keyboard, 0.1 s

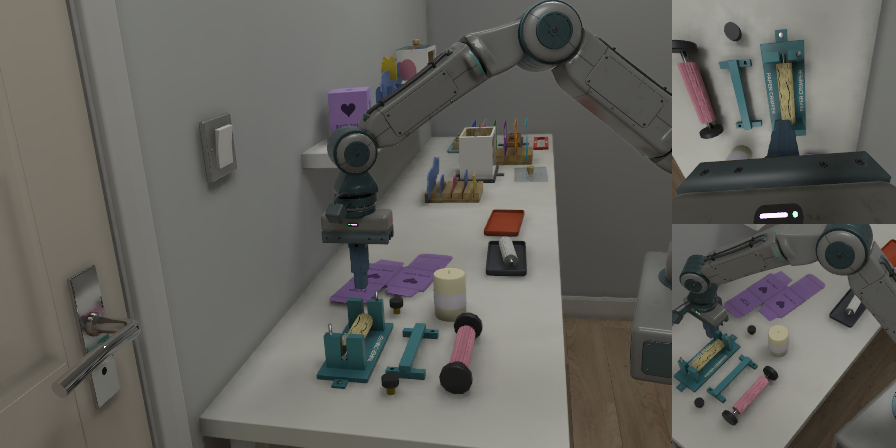R 7 423 1038, -1 100 0, -96 -1 29, 0. Base. Camera 543, -3 30 96, 100 8 0

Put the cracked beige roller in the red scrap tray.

> a1 f3 s1 z40
